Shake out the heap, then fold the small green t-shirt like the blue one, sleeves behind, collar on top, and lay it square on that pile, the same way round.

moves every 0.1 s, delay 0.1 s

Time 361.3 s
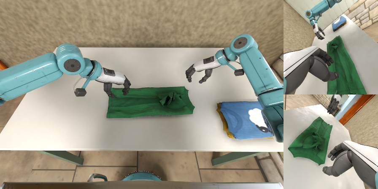C555 R567619357500600500403500524035t515522624i521571625m504572625e596579284 L477608329500600500406500466034t515478625i521429625m504429625e393565285 E500554

R500501500500499500500
hold
hold
L508501499500501500500
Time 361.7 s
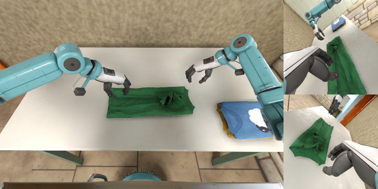C555 R567619357500600500402500522035t515522624i521571625m504572625e595578285 L477608329500600500406500467034t515478625i521429625m504429625e393565285 E500554

R500500500500499500500 L516501498500502500500
L525501497500503500500
R499501500500498500500 L533501497500504500500
R498501500500498499500 L542503496500505500500
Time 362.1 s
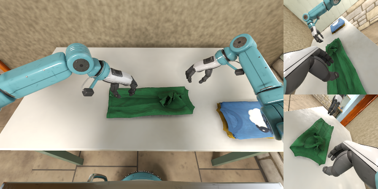C555 R567620357500600500402500521035t515522624i521571625m504572625e595578285 L485609328500600500405500470034t515478625i521429625m504429625e397566288 E500554

R497502501500498500500 L548505496500506500500
R496502501500497500500 L551506496500507500500
R495503501500497500500 L551507496501507500500e543503517
R494503501500497500500 L550508496501506500500
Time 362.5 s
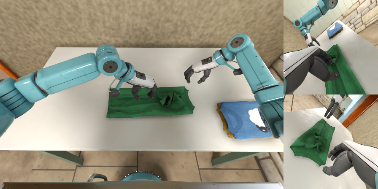C555 R565620357500600500401500516035t515522624i521571625m504572625e594577286 L506611326500600499402500479034t515478625i521429625m504429625e413569296 E500554

R494504501500497500500 L549510497500506500500
R494505501 L549510498500507499500
R494505500500498500500 L549510498501507499500
R492505500500496500500 L550512498501505500500
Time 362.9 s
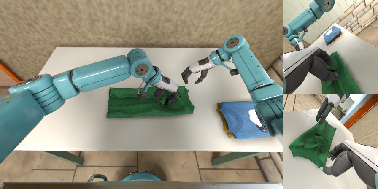C555 R563622357500600500401500513035t515522624i521571625m504572625e592577288 L527615325500600499401500489034t515478625i521429625m504429625e433570300 E500554

R490506501500496500500 L551514498500504500500e552494499
R489508502500496500500 L550517499500504500500e552486498
R490510502500496500500 L545520501501504499500e551488493
R492513501500496500500 L534523501e543498487
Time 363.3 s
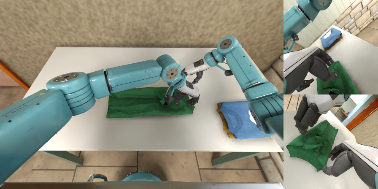C555 R558625358500600500400500507035t515522624i521571625m504572625e588577289 L549622324499600499400499496034t515478625i521429625m504428625e456568300 E500554

R494515500501496500500 L523524501501501499500
R495514500501497500500 L514522501
R497513500500498500500 L508517501
L503510501
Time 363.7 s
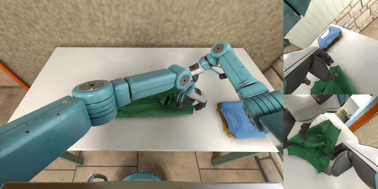C555 R556631358500600500400500502035t515522624i521571625m504572625e585577291 L558631324500600500400500498034t515478625i521429625m504428625e472568294 E500554

R500502500
hold
L500500500
hold
R500502501 L500502500
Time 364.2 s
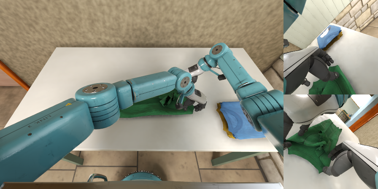C555 R556633358500600500400500501035t515522624i521571625m504572625e584577292 L559633324500600500400500498034t515478625i521429625m504428625e474569292 E500554

R500503502 L500503500
R500504502 L499503500
R500504501 L499503500
R500504501 L499504500
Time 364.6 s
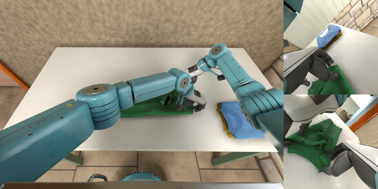C555 R556634358500600500400500501035t515522624i521571625m504572625e583577292 L558634324500600500400500498034t515478625i521429625m504428625e474569292 E500554

R500503501 L500504500
R500503501 L500503500
R500504500 L500503500
R500504500 L500504500
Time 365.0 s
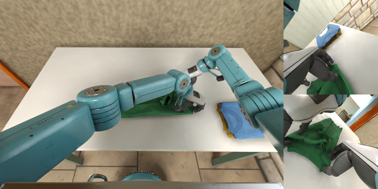C555 R556636359500600500400500501035t515522624i521571625m504571625e582576293 L558636324500600500400500498034t515478625i521429625m504428625e475570291 E500554

R500504500 L500504500
R500504500 L500504500
R500504500 L500504500
R500505500 L500505500
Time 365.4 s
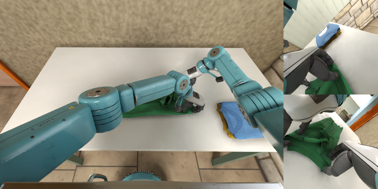C555 R556637359500600500400500501034t515522624i521571625m504571625e581576293 L558637325500600500400500498035t515478625i521429625m504428625e476571291 E500554

R500500500 L500500500
Ri500501501
Rm500501501 Lt500499499
hold
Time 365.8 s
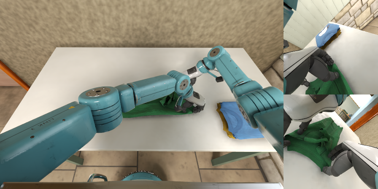C555 R556637359500600500400500501034t515522624i521571625m504571625e581576293 L558637324500600500400500498035t515478625i521429625m504428625e476570290 E500554

Lt500498499
Lt500499500
Rt500505500i500495500m500495500 Lt500496500i500504500m500505500
hold
Ri500494500m500494500 Li500504500m500505500
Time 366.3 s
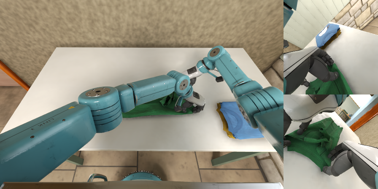C555 R556637359500600500400500501030t516524624i521569626m504569626e581576293 L558637324500600500400500498031t515476624i521430625m504431625e476571290 E500554

Rt500504500i500494500m500494500 Lt500497500i500504500m500505500
R501502500i500494500m500494500 L500501500i500504500m500505500
Rt500503501i500494500m500494500 L500502500t500497500i500504500m500505500
R501503500t499504500i500493499m500494499 L500503500t500497500i500504500m500505500
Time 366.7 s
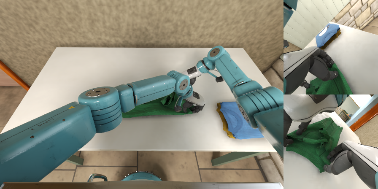C555 R556637359500600500400500501019t516528624i521563626m504562626e581576293 L558637324500600500400500498023t515474624i521435625m504437625e476571291 E500554

Rt499504500i500493500m500494500 Lt500496500i500504500m500505500
R501503500t500506500i500494500m500495500 L500503500i500504500m500505500
R501503500t500505500i500494500m500495500 Lt500496500i500505500m500505500
Rt500506500i500492499m500494500 Lt500495500i500505500m500505500
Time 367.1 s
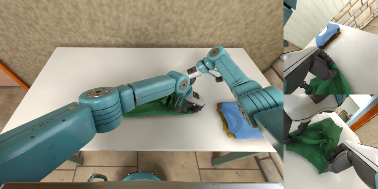C555 R556637359500600500400500501009t515533625i521557626m504556626e581576294 L558637325500600500400500498016t515472624i521440625m504443625e476571290 E500554

Rt500506500i500492499m500494500 Li500505500m500505500
Rt500506499i500492498m500494499 Lt501494500i500505500m500505500
R501504500t500507499m500494499 Lt501499500i500506500m500505500
Rt500508499 Li500506500m500506500
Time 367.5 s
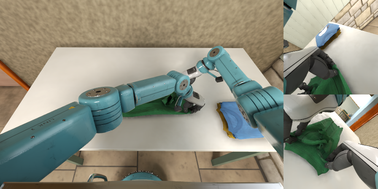C555 R556637359500600500400500501000t515536625i522551626m504550626e581576294 L558637325500600500400500498009t515470625i521444626m504448626e476571291 E500554

Rt502516495i498491497m501495498 L500503500i500507499
Rt504530488i497482492m501491495 Lt500496499i500504498m500501499
Rt506539480i497475487m501487492 Lt502482495i499511495m500504497
Ri497475487 Lt503470489i498518491m501508494
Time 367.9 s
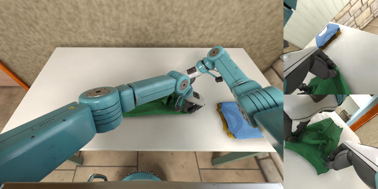C555 R556637359500600501400500501000t514537626i521549625m504549626e581576294 L558637324500600500400500498004t515470625i521450625m504453625e476571290 E500554

Rm501487492 Lt505463484i498520489m501511494
L500503501i498520489
hold
Rm500486492 L500503500i497522488m500512493
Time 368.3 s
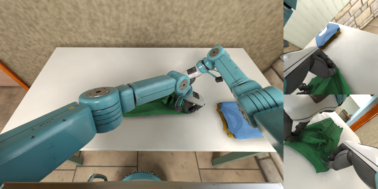C555 R556637359500600501400500501000t514537625i521549625m505549626e581576294 L558637325500600500400500498000t515466624i521451625m505453625e476571290 E500554

Lt504465484i497523488
hold
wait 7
R500499500 L498498500
R497493499 L496492500
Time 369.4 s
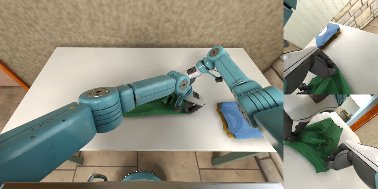C555 R556637359500600501400500501000t514538625i521549625m504549626e581576294 L558637325500600500400500498000t515466624i522451625m505453625e476571290 E500554

R493486499 L493485500
R489480500 L490479499
R487478500 L487477499
R486479500 L485479500
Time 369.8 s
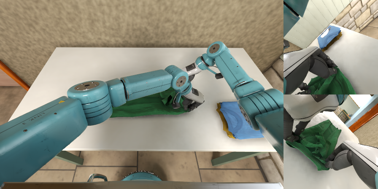C555 R552630359500600500400500501000t514538625i521549625m504549626e582577292 L555630324500600501400500498000t515466624i522451625m505453625e469570295 E500554

R485481500 L484480500
R484482500 L483481500
R486486500 L485485500
R489491500 L489490500
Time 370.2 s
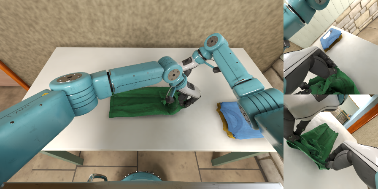C555 R546622359500600500400500501000t514538625i521549625m504549626e582577293 L548621324500600501400500498000t515466624i522451625m505453625e458567299 E500554

R494496500 L495496499
hold
L500500500t504465483
hold
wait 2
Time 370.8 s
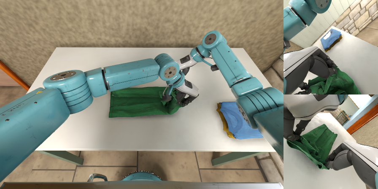C555 R544621359500600500400500501000t514538625i521549625m504549626e581577293 L545619324500600500400500498000t515466624i522451625m505453625e455567301 E500554

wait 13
R497495500 L496496500e495493504
R493490499501500500500 L492491500e489490506
R487485499502500500500 L488486499500500499500e483491506
R483482499502500500500 L483484499499500498500
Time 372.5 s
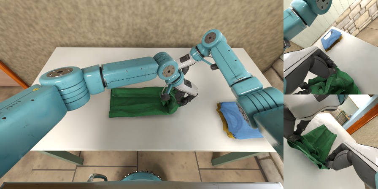C555 R542618359500600501400500501000t514538625i521549625m504549626e581577293 L544618324500600500400500498000t515466624i522451625m505453625e452564302 E500554

R477479499503500500500 L477481499499500497500
R472479498504500500500 L472481499499500497500
R469483498504500500500 L469484499500500497500
R468487498504500500500 L467487499500500497500
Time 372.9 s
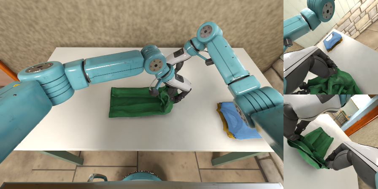C555 R533610358500600506400500501000t514538625i521549625m504549626e579577294 L535610324504600500400504498000t515466624i522451625m505453625e440562304 E500554

R465490498504500501500 L465490498500500497500
R463493498505501501500 L463492498e462497494
R462495497505501500500 L462495498499500498500e462497492
R463498497505501500500 L463498499499500497500
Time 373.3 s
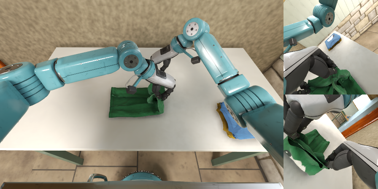C555 R518605358500599512400500502000t514538625i521549625m504549626e572577295 L520605323508600500400508497000t515465624i522451625m505453625e424562302 E500554

R463502498505501500500 L463503498500500497500
R463507498505501501500 L463507498500501497500
R464511497505501501500 L463510498499501497500
R465514497505501500500 L464513498499500497500
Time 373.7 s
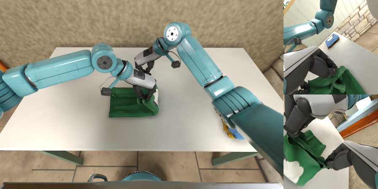C555 R501606357500598519400499504000t514538625i521549625m504549626e564579295 L503606323513599500401513498000t515465624i522451625m505453625e408563296 E500554

R466515498505501500500 L466516498500500497500
R467517498505501500500 L467518499500500497500
R469520498505501501500e484503496 L468520499500500497500
R471522498505501501500e489500498 L469523499500500497500
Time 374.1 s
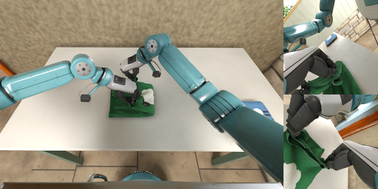C555 R486612356501597526400499505000t514538625i521549625m504549626e555581293 L489612322518598500402518498000t515465624i522451625m505453625e396566287 E500554

R473524498505502501500e492499500 L472526499500500496500
R476526498505502501500e493499500 L475528499500500496500
R482525499505502501500e494499500 L480526500
R487521499504501501500e495499500 L486522500500500499500
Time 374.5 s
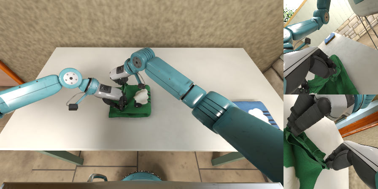C555 R474623356501594533400498507000t514538625i521549625m504549626e551581293 L476623321524597500403524498000t515465624i522451625m505453625e389571278 E500554

R492516499503501501500e496500500 L491517499500500499500
R495511499e497500500 L494513499500500499500
R497506499 L497507499
L500502500
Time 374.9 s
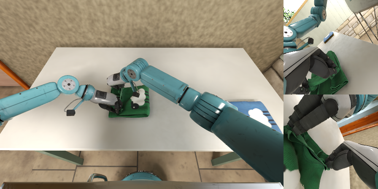C555 R470630356500593537400497509000t514538625i521549625m504549626e549581293 L472631321525597500403525498000t515465624i522451625m505453625e388574274 E500554

hold
hold
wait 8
R499500500t505535482i497478488m501489493 L499501500t504468486i497521489m500510494
R498500500501501499500t503520491i499491495m500499496e500496503 L498501500t502481493i498507496m499500497
